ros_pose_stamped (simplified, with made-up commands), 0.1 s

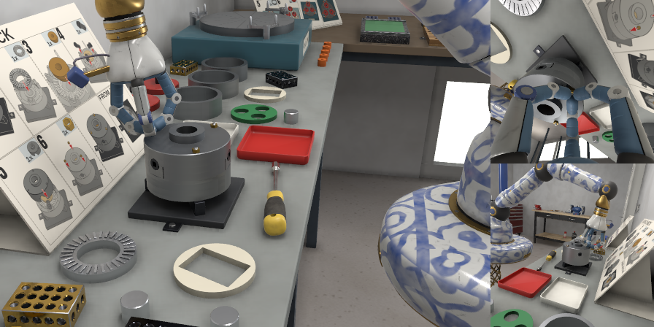R 589 7 111, -17 -1 -99, 39 -92 -6, 5, tips 0 -11 132, 9 6 132, -8 5 132. Base. Camera 263 733 426, 21 -88 -42, -97 -24 0
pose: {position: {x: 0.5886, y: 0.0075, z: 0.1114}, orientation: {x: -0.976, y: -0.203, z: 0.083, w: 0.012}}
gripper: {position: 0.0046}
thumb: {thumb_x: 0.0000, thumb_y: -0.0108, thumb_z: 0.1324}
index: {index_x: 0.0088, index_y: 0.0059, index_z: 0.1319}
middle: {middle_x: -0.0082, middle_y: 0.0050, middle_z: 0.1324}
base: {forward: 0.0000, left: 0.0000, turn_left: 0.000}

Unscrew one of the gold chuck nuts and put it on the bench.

pose: {position: {x: 0.5875, y: 0.0084, z: 0.1092}, orientation: {x: -0.896, y: -0.436, z: 0.080, w: 0.035}}
gripper: {position: 0.0000}
thumb: {thumb_x: 0.0000, thumb_y: -0.0052, thumb_z: 0.1284}
index: {index_x: 0.0008, index_y: -0.0011, index_z: 0.1259}
middle: {middle_x: -0.0002, middle_y: -0.0010, middle_z: 0.1264}
base: {forward: 0.0000, left: -0.0002, turn_left: 0.000}
